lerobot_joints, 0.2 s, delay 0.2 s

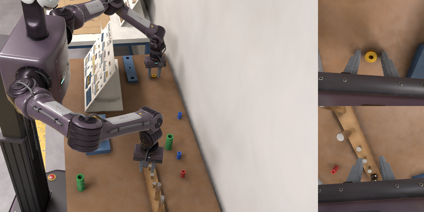R joints 105 39 -122 97 -66 9 56, 500 -211 152, 0 0 -100, -100 0 0, 34. L joints 84 60 -124 63 -52 14 26, 472 523 18, 0 0 -100, -96 -29 0, 42. Torso joints 854. Base. Camera 515 -1118 1401, 0 71 -70, 99 8 8
{"right_j1.pos": 105.1, "right_j2.pos": 39.2, "right_j3.pos": -122.4, "right_j4.pos": 96.6, "right_j5.pos": -66.0, "right_j6.pos": 8.9, "right_j7.pos": 56.0, "right_grip.pos": 31, "left_j1.pos": 83.8, "left_j2.pos": 60.1, "left_j3.pos": -124.2, "left_j4.pos": 62.8, "left_j5.pos": -52.3, "left_j6.pos": 14.0, "left_j7.pos": 25.6, "left_grip.pos": 39, "t1.pos": 853.7, "forward.pos": 0.0, "left.pos": 0.0, "turn_left.pos": 0.0}

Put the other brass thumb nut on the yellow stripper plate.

{"right_j1.pos": 105.1, "right_j2.pos": 39.2, "right_j3.pos": -122.4, "right_j4.pos": 96.6, "right_j5.pos": -66.0, "right_j6.pos": 8.9, "right_j7.pos": 56.0, "right_grip.pos": 31, "left_j1.pos": 83.5, "left_j2.pos": 59.9, "left_j3.pos": -124.2, "left_j4.pos": 62.5, "left_j5.pos": -52.1, "left_j6.pos": 14.3, "left_j7.pos": 25.5, "left_grip.pos": 2, "t1.pos": 853.7, "forward.pos": 0.0, "left.pos": 0.0, "turn_left.pos": 0.0}
